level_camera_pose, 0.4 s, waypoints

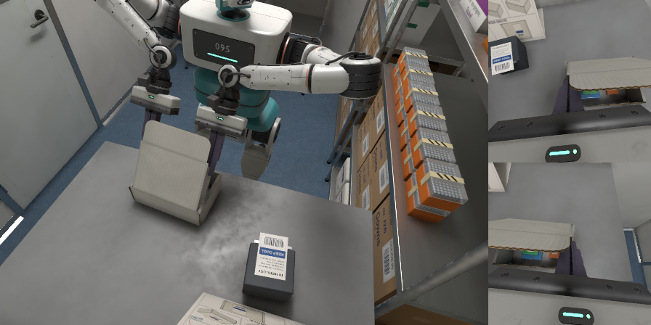R -238 635 567, -20 82 -54, -92 4 40, 2. L -51 634 495, -20 82 -54, -95 -4 30, 2. Base. Camera 786, 6 77 64, 100 -7 0
R441659392480582446408504540002 L487659374480582446405496530002 B500500500

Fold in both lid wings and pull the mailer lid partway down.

R442663395476572435408504539016 L488663377476572435405495531000
